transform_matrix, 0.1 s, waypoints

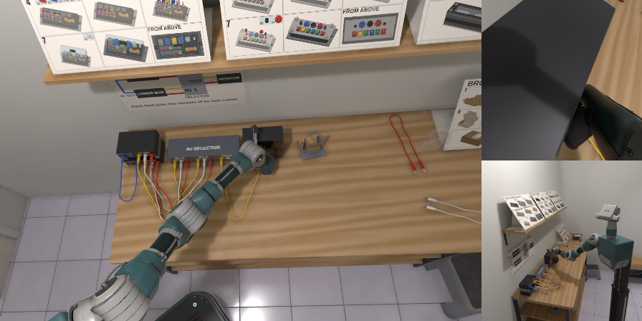R 309 -733 21, 40 23 -89, -54 -72 -43, 0, tips 18 35 106, 19 56 108, 6 45 63, -10 43 56, -22 42 51. Base. Camera -161 -434 1276, 38 -18 -91, -61 -79 -10
matrix: 0.741 -0.540 0.400 0.309 -0.652 -0.721 0.234 -0.733 0.162 -0.434 -0.886 0.021; gripper: 0.000; thumb: 0.018 0.035 0.106; index: 0.019 0.056 0.108; middle: 0.006 0.045 0.063; ring: -0.010 0.043 0.056; little: -0.022 0.042 0.051
base: 0.000 0.000 0.000

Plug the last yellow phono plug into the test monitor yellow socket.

matrix: 0.741 -0.540 0.400 0.310 -0.652 -0.722 0.233 -0.734 0.163 -0.433 -0.886 0.021; gripper: 0.001; thumb: 0.020 0.046 0.100; index: 0.020 0.045 0.101; middle: 0.006 0.044 0.063; ring: -0.011 0.042 0.056; little: -0.021 0.041 0.051
base: 0.000 0.000 0.001
